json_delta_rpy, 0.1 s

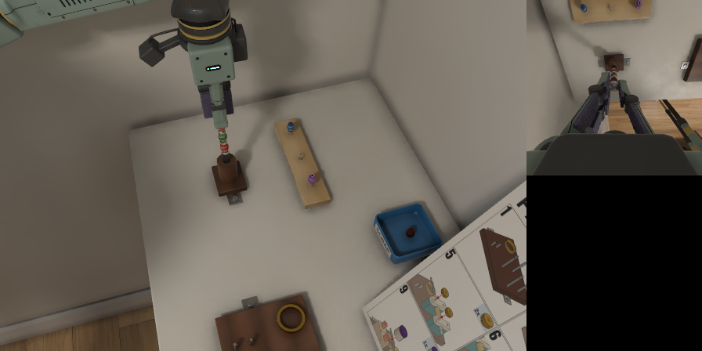R 700 0 972, 0 0 -100, -56 -83 0, 13. Camera 401 -405 1495, 40 43 -81, 70 -72 -4

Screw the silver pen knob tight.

{"arm": {"grip": 0.23}}
